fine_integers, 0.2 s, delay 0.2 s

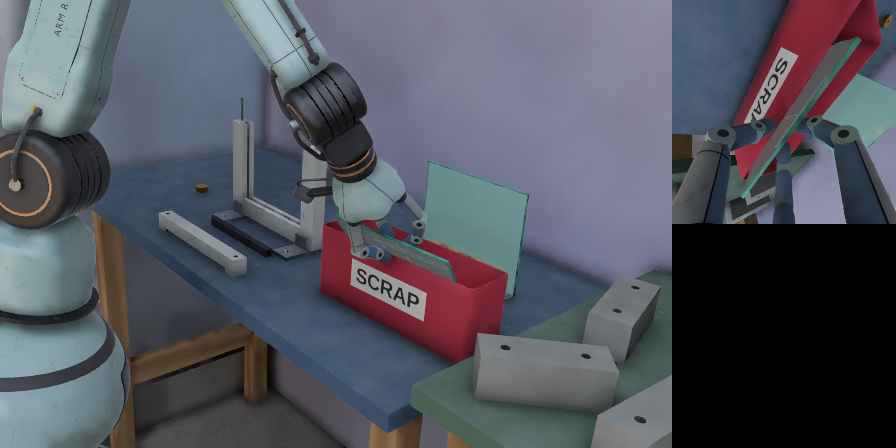R 389 -143 140, 53 17 -83, 78 26 56, 26, tips 0 -21 146, 18 11 146, -19 11 146. Base. Camera -85 -907 512, 42 83 -36, 90 -43 5
38923,-14330,13979,15852,21985,6729,2601,0,-2054,14631,1810,1056,14570,-1875,1056,14592,0,0,0

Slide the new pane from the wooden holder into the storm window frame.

38646,-14381,14491,15855,21989,6738,2809,0,-2395,14634,2046,1216,14664,-2049,1218,14675,3,6,1
